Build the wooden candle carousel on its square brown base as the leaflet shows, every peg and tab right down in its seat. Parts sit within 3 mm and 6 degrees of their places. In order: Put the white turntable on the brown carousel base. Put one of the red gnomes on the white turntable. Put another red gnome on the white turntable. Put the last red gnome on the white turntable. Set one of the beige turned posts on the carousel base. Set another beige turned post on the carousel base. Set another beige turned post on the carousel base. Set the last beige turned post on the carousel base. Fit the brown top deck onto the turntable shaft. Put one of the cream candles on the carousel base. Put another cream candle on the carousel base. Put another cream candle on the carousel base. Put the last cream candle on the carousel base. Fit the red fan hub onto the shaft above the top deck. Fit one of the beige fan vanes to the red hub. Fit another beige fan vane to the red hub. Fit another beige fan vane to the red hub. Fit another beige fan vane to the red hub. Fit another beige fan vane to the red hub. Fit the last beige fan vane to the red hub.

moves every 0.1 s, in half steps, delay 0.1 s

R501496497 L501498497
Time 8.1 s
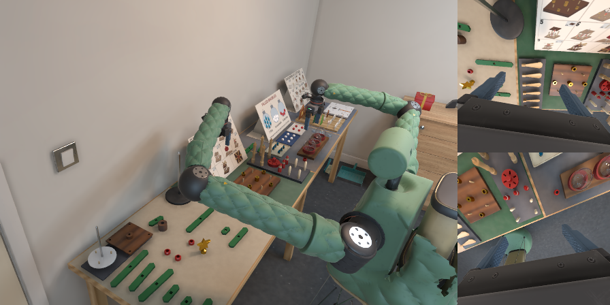C530 R624689654500600500566500576110e748657646 L499696590500600500565500576110e484659465

L501496497
R501498497 L501494497
Re491492504 L501490497e501500512
L501488497e501496512
Re492486506 L499484496e501490512
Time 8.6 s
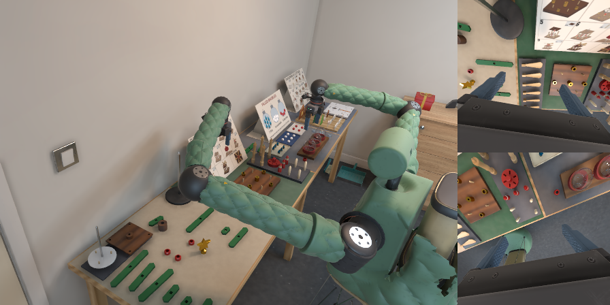C530 R624689654500600500566500576110e748657646 L499696590500600500565500576110e484658465

Re492486506 L499482496e501490512
Re492482506 L501476497e501486512
Re492482506 L501474497e501484512
Re492480506 L501472497e501480512
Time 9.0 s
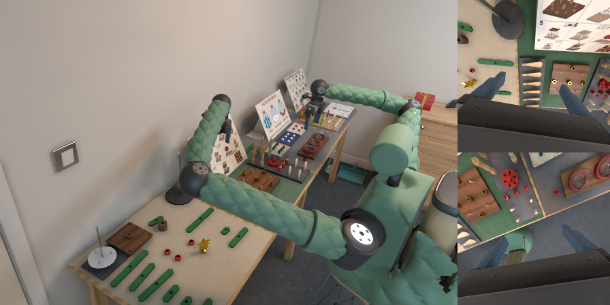C530 R624689654500600500566500576110e748654646 L499692590500600500565500576110e484655465

Re492478506 L501470497e501478512
Re492476506 L501466497e501474512
Re492472506 L501462497e501470512
Re493472507 L502460496e501470512
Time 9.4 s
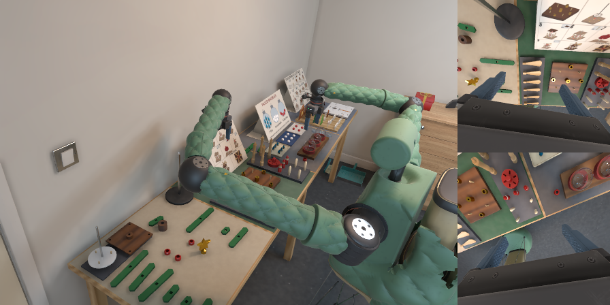C530 R624689654500600500566500576110e749651647 L499686590500600500565500576110e484649465

Re493470507 L502458496e501468512
Re493468507 L499456496e501466512
Re492466506 L499456496e501464512
R499498496e492466506 L501454497e502462513
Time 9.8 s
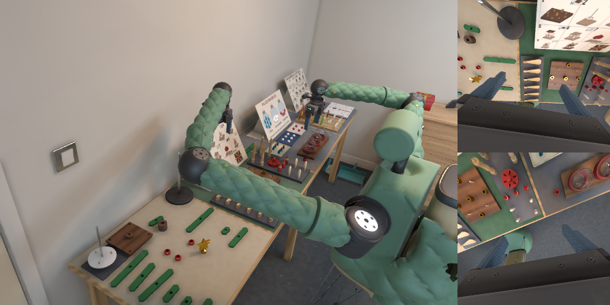C530 R624689654500600500566500575110e750644648 L499677590500600500565500576110e483638465

Re490468507 L501452497e502464513
Re490468507 L501450497e500464514
Re490464507 L501448497e500462514
Re490462507 L501448497e502460513
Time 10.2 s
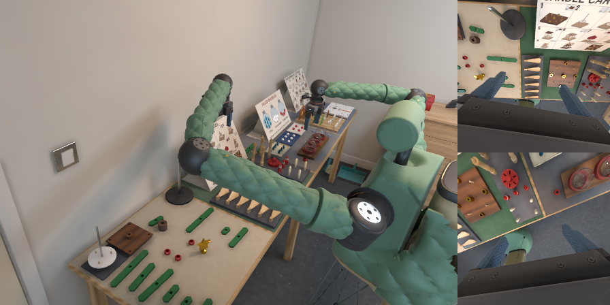C530 R624690654500600500566500576110e750640648 L499669590500600500565500576110e484632465

Re490464507 L501452497e502462513
Re490464507 L499452496e502462513
Re488464508 L499456496e502464513
Re488464508 L501454497e502464513
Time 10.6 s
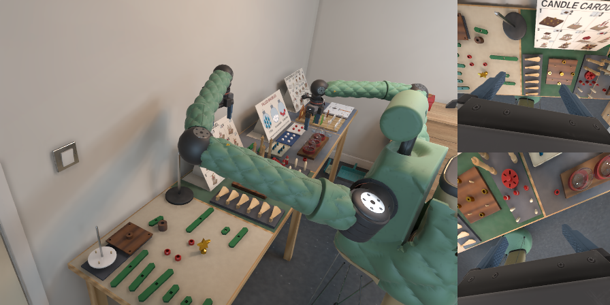C530 R624690654500600500566500576110e750633648 L499659590500600500565500576110e484622465

Re487462506 L502456496e500466514
Re487462506 L502456496e500466514
Re486462507 L499456496e500464514
Re484460509 L501454497e500462514
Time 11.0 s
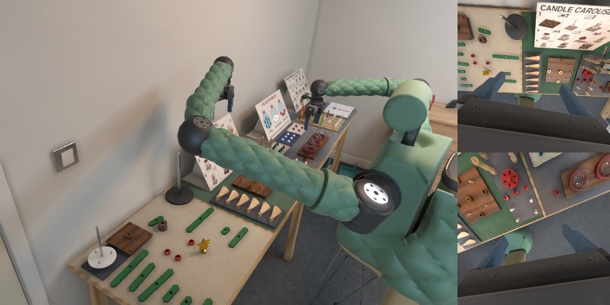C530 R624690654500600500566500576110e750627649 L499651590500600500565500576110e484614465

Re484456509 L501454497e500462514
Re484454509 L501452497e500460514
Re482456510 L499456496e500462514
R501494497e481454508 L501458494e500462514
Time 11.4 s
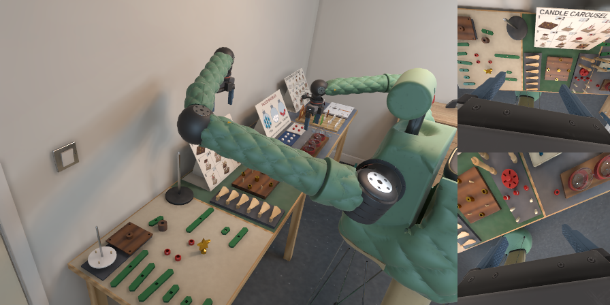C530 R624690654500600500566500576110e750620650 L499642590500600500565500576110e484605465

Re480454509 L502460496e500464514
Re480458509 L501462497e500468514
Re481464508 L501464497e501472516
Re481470508 L499468496e502478513
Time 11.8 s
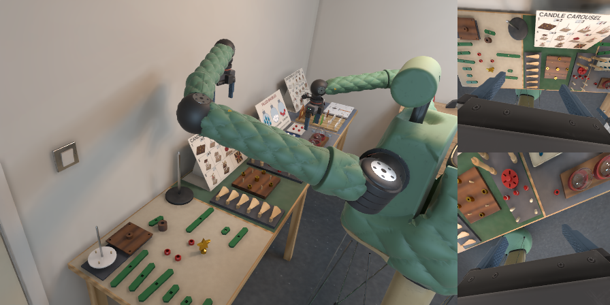C530 R624689654500600500566500576110e748610651 L499633590500600500565500576110e483594465

Re481472508 L499468496e503478515
Re481474508 L499472496e500482514
Re481474508 L502476496e501484516
Re481476508 L502480496e501488516
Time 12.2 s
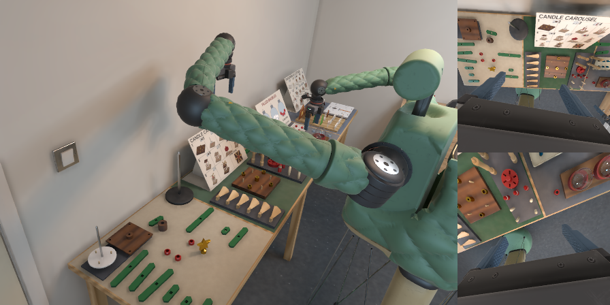C530 R624690654500600500566500576110e748607651 L499628590500600500565500576110e483590465

L501484497e501492516
R501494497 L499484496
L499488496
hold
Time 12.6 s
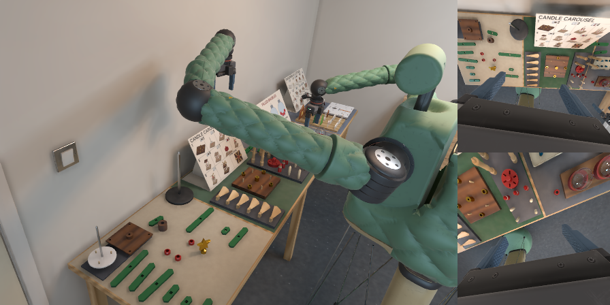C530 R624690654500600500566500576110e747604651 L499625590500600500565500576110e483587465

hold
L502496496
hold
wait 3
Re488508508
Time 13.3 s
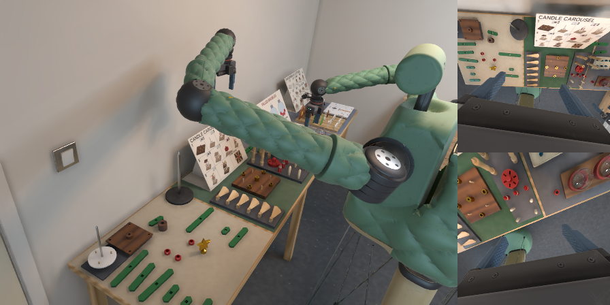C530 R624689654500600500566500576110e747604651 L499624590500600500565500576110e483587465

Re491520508
Re491526508
Re493522507
Re490518507
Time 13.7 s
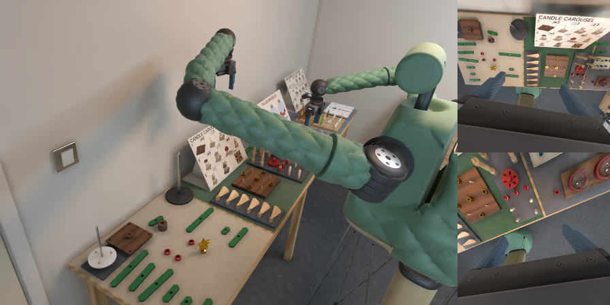C530 R624689654500600500566500576110e748610652 L499624590500600500565500576110e483586465

Re490518507
Re490518507
Re490520507
Re490520507
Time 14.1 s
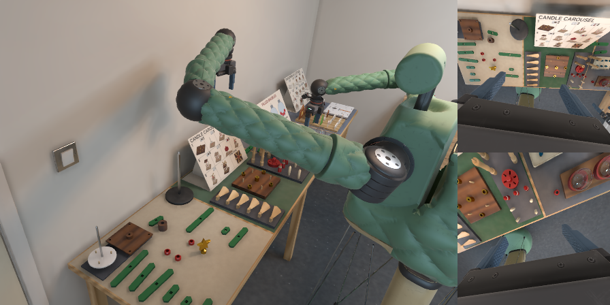C530 R624689654500600500566500576110e749613652 L499624590500600500565500576110e483587465

Re490520507
Re490520507
hold
Re490520507
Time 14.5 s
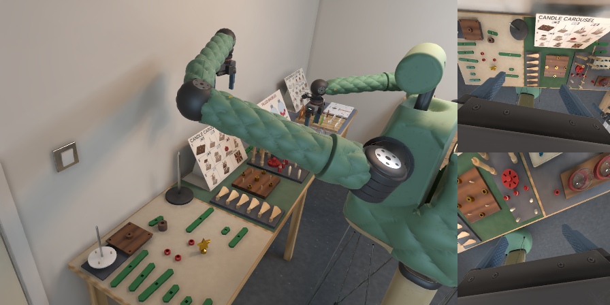C530 R624689654500600500566500576110e750618652 L499624590500600500565500576110e483586465

hold
Re490520507
hold
Re488520508
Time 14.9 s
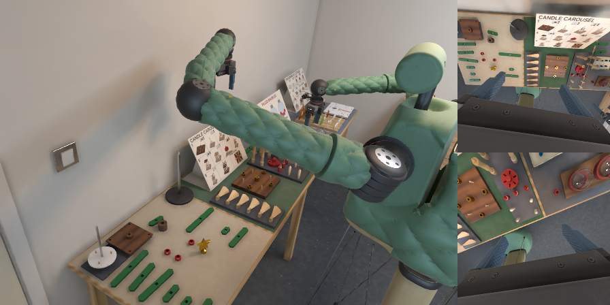C530 R624689654500600500566500576110e750621652 L499624590500600500565500576110e483586465

Re488522508
hold
Re489520505 Le500508514
hold
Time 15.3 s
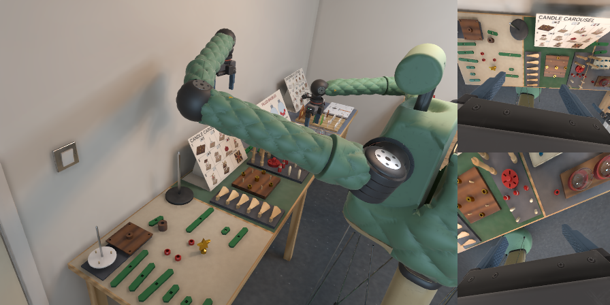C530 R624690654500600500566500576110e750625652 L499625590500600500565500576110e483587465

Re488524504
hold
Re486524505
L501496497
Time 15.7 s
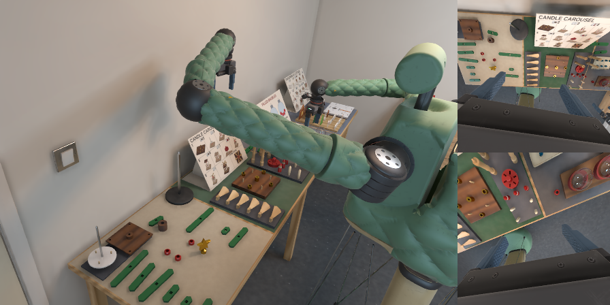C530 R624689654500600500566500576110e750628652 L499624590500600500565500576110e483587465

hold
hold
hold
L490498478
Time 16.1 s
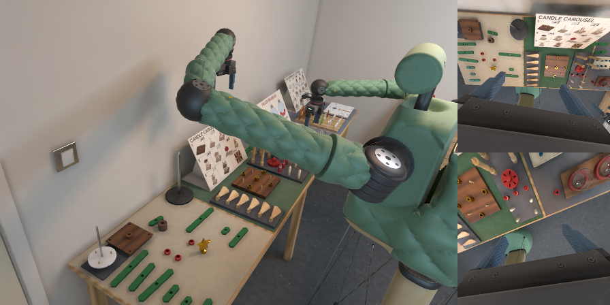C530 R624689654500600500566500576110e750630652 L499624590500600500565500576110e483587465

L479498456
L466496433e489510452
L459496419e488508438
L452496407e489512428
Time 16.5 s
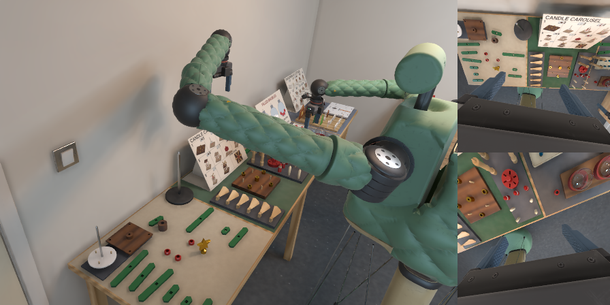C530 R624689654500600500566500576110e750630652 L494624581500600500565500576110e482588457

L449498402e490518422
L446496401e493520422
L447496403e495518423
L447496403e498518423
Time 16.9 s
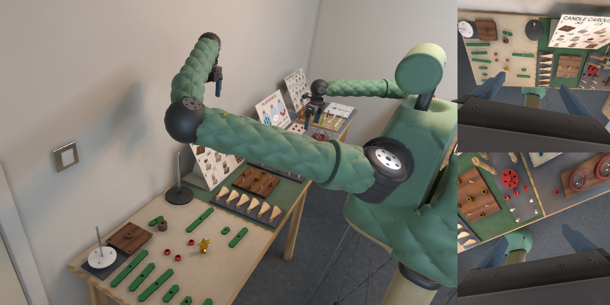C530 R624689654500600500566500576110e750630651 L483624561500600500565500576110e480590438

L448498400e501518424
L448498400e504520424
L449498402e506520428
L455498410
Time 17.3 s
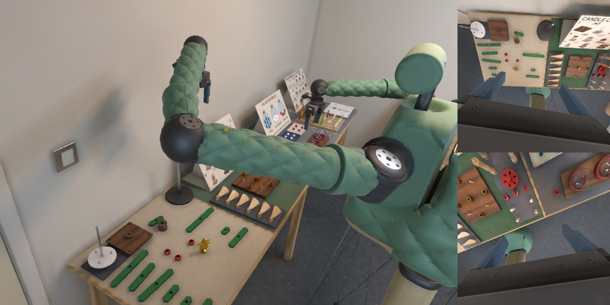C530 R624689654500600500566500576110e751630651 L472624542500600500565500576110e480593419

L462498424
L469498441
L480498460
L491498480
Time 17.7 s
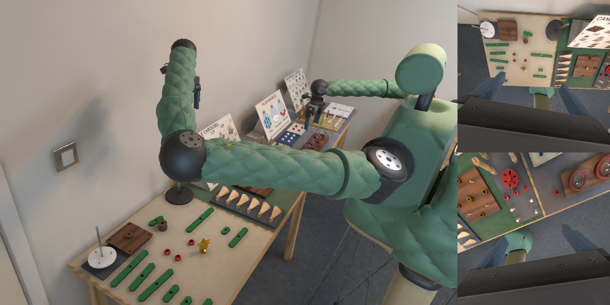C530 R624689654500600500566500576110e751630651 L465624528500600500565500576110e482597406

hold
L501496497
hold
hold
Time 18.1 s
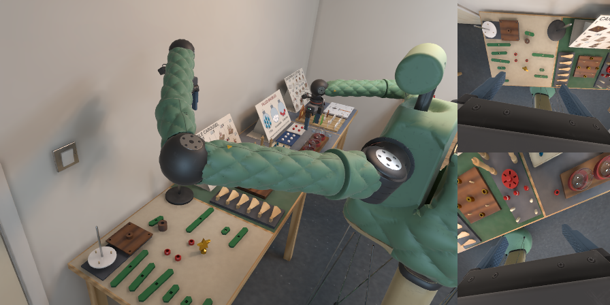C530 R624689654500600500566500576110e750630652 L464624526500600500565500576110e483598404

hold
L502496496
L503496493
hold
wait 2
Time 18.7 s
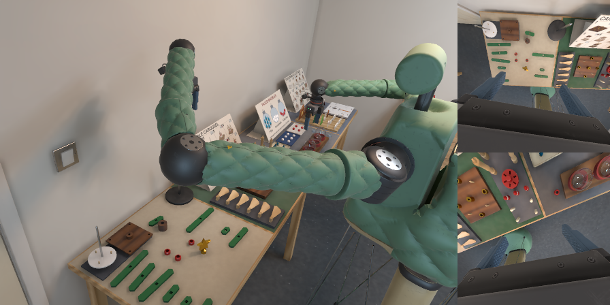C530 R624689654500600500566500576110e750630652 L464624526500600500565500576110e483598403

B500501500
B502507502
B504515504
B506524507
R494494492 B507534509
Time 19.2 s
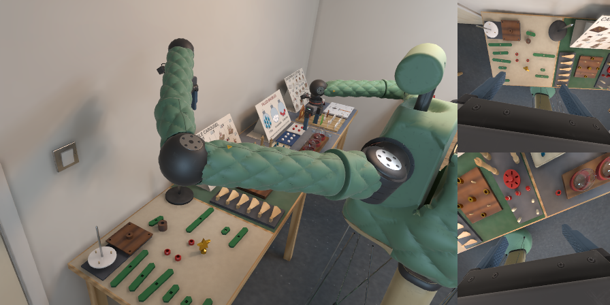C530 R620690652500600499565500576110e743630649 L461623522500600499565501576110e479598398

B509541511
B511548513
B512556516
B513560517
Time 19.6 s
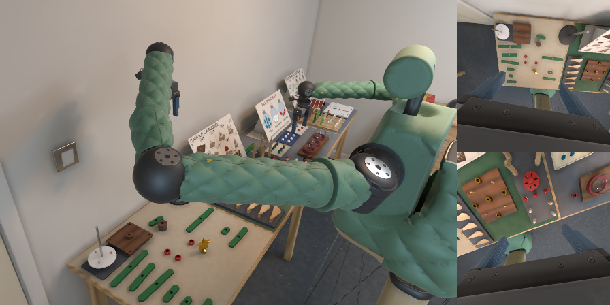C530 R601689640500600500563500578110e727630643 L446624506500600500563500578110e470598384

B514564518
B514564518
B514564518
B514563518
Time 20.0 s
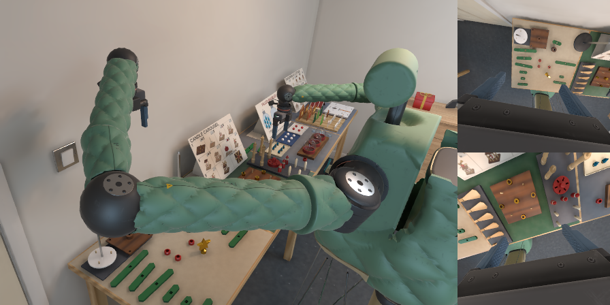C530 R569689619500600500558500581110e692630627 L421624476500600500558500581110e450598353

B514562517
B513557516
B511552514
B510544512
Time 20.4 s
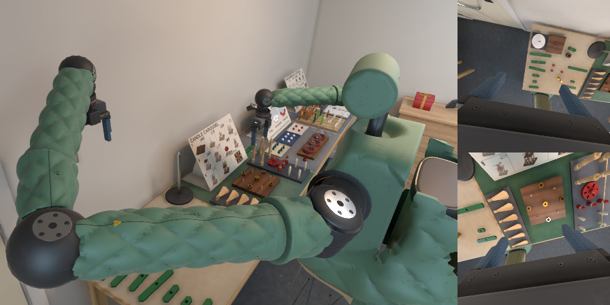C530 R545689601500600500555500584110e671630616 L404624453500600500555500584110e439598334

B508536510
B506527508
B504518505
B502509503
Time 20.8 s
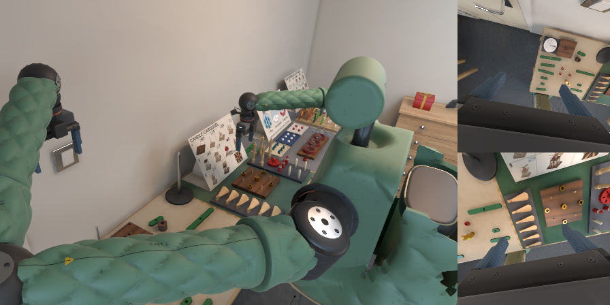C530 R528689587501600500552500585110e654630606 L391624435500600500552500585110e430598318

hold
hold
hold
hold
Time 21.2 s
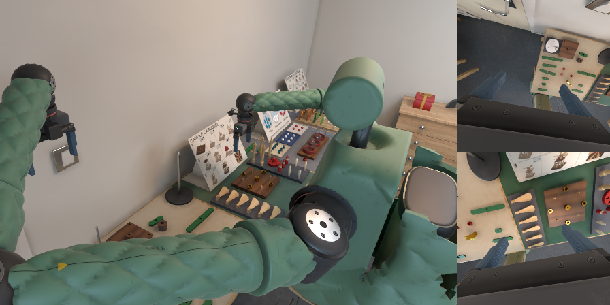C530 R526689586500600500552500585110e651630605 L390624433500600500552500586110e429598315

hold
R485486481500500500460
R467478467500502500460
R445478448500504500460
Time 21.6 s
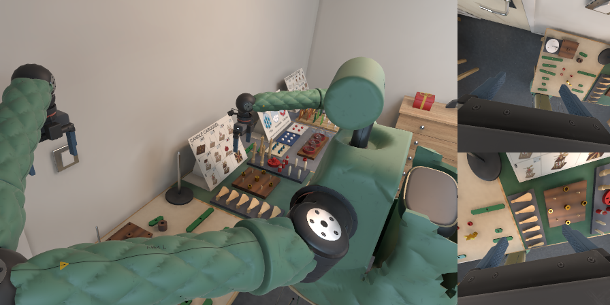C530 R524688584500600500552500585093e647630606 L390624433500600500552500586110e429598315

R430484437500504500460
R418490428500504500471
R415492423500504500500e372512516
R414494421500504500500
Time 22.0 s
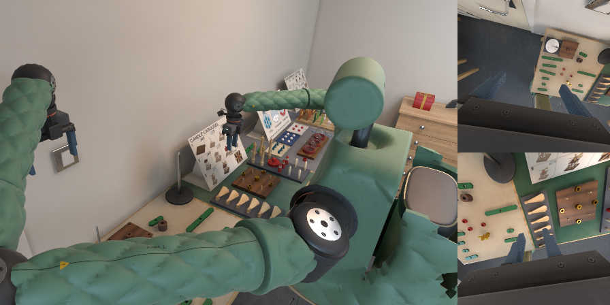C530 R511686573500600500554500584035e633632609 L390624433500600500552500586110e429598316

R414494421501504502500
R415498420501506502500
R417498422e372514494
R415500423500504500500e370512488
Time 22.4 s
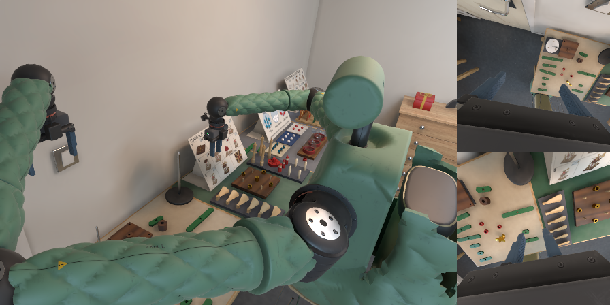C530 R493685558500600500557500582035e608635611 L390624433500600500552500586110e429597315

R416500424500504500500e370512481
R414500421500504500500e371514475
R416502424498504501500e376512469
R415502423499504503500
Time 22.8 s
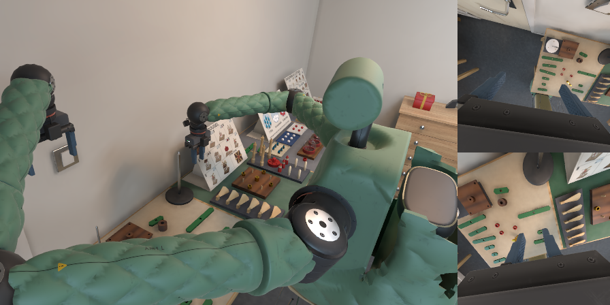C530 R475686542501600500559499580035e583636607 L390624433500600500552500586110e429598315

R416502424499504503500
R416504424501504502500
R418506428500504500500
R416506424500504500500
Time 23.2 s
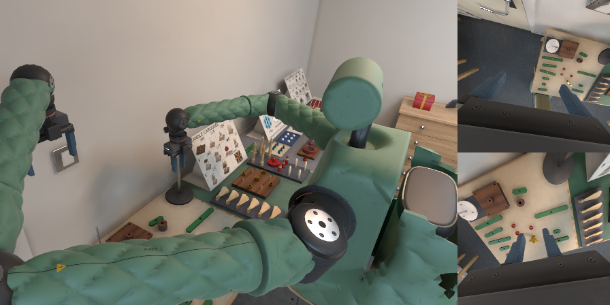C530 R457687526501600500562499579035e560638600 L390624432500600500552500586110e429598315

R417506426499504503500
R416506424499504503500
R418506428499504503500
R418506428501504502500
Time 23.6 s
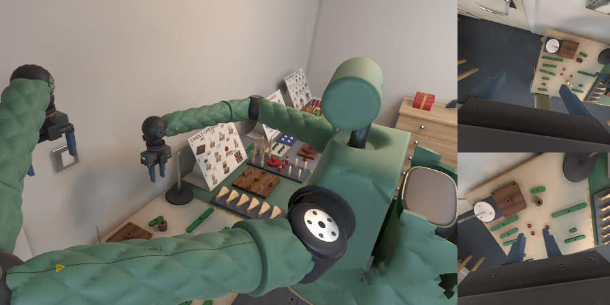C530 R439689510501600500564499577035e538640588 L390624432500600500552500586110e429598315

R417506426501504502500
R417508426498504501500
R417510426498504501500
R419512429499504503500
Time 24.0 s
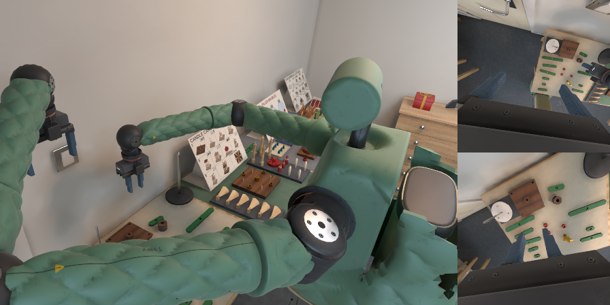C530 R421691495501600500566499575035e520641573 L390624432500600500552500586110e429598315

R421512428501504502500
R430512437501504502500
R436512442501504502500
R445512453499504503500
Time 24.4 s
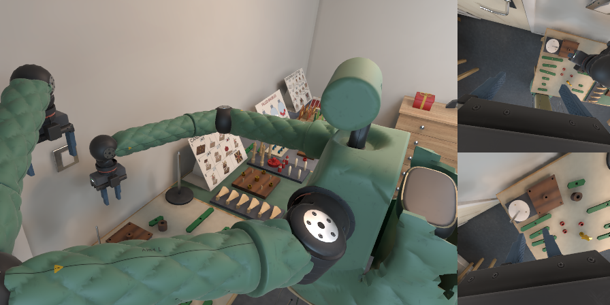C530 R404694480501600500569499573035e505642557 L390624432500600500552500586110e429598316

R455514460
R466516472499502503500
R475518478
R488524489
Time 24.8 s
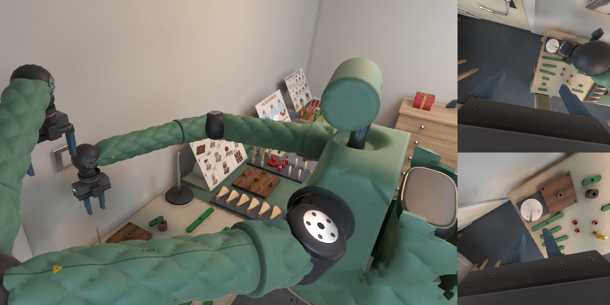C530 R394698471500600500570500571035e497643545 L390624432500600500552500586110e429597316

R497530492
R501530502
R503524501500500500500
R504512502
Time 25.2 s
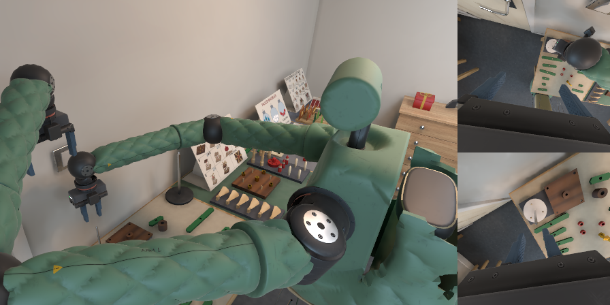C530 R391704469500600500570500571035e496646542 L390624432500600500552500586110e429597316

hold
hold
hold
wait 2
R504494499
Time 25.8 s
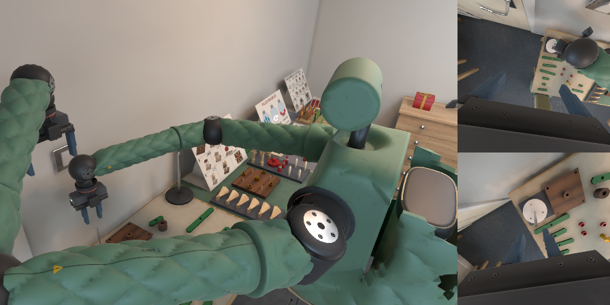C530 R392706469500600500570500571035e496646542 L390624432500600500552500586110e429597316

R504492499
hold
hold
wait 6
R506516505
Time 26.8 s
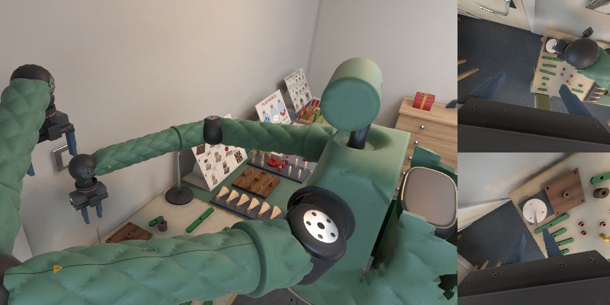C530 R392706469500600500570500571035e496646542 L390624432500600500552500586110e429597316

R507534510
R505546511
R503546508
R502546503
